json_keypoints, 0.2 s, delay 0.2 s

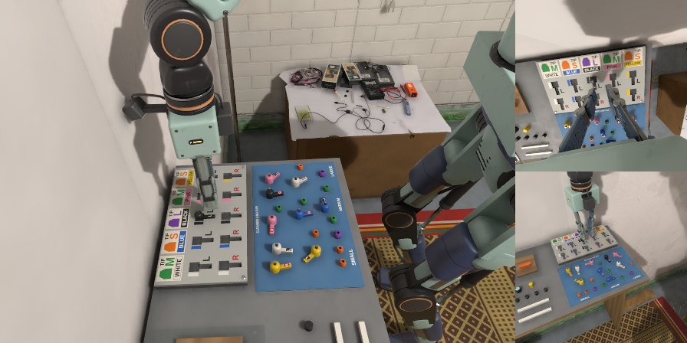R 564 228 62, 1 -1 -100, 28 -96 1, 24. Base. Camera 416 611 514, 11 -69 -72, -99 -13 -4
{"arm": {"points": [562.8, 229.4, 181.7, 557.6, 249.5, 61.5, 569.9, 207.4, 62.0]}, "base": [0.0, 0.0, 0.000]}

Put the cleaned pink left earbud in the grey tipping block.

{"arm": {"points": [486.0, 156.6, 185.4, 470.6, 171.7, 65.4, 501.5, 140.6, 65.5]}}
